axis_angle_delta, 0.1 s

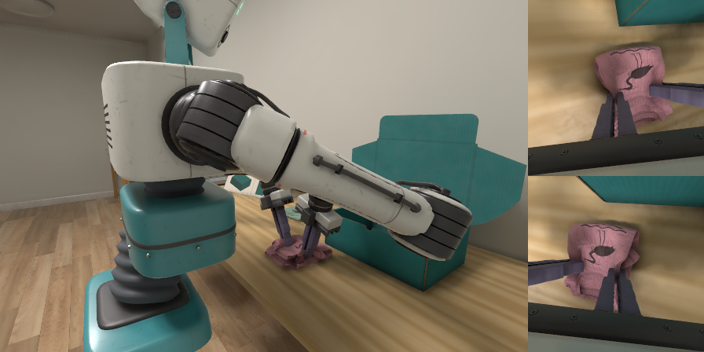R 402 -9 30, 5 32 -95, 3 -95 -32, 7. L 400 83 25, 8 -38 -92, 1 -92 38, 6. Base. Camera -89 -558 405, 52 83 -20, 85 -53 0

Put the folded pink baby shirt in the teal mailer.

right position: 0.0 -0.9 0.7; rotation: -0.86 0.51 0.00 3.9; gripper: 3.6
left position: 0.1 0.1 -0.3; rotation: -0.84 -0.30 0.45 1.1; gripper: 0.5
base: 0.0 0.0 0.0
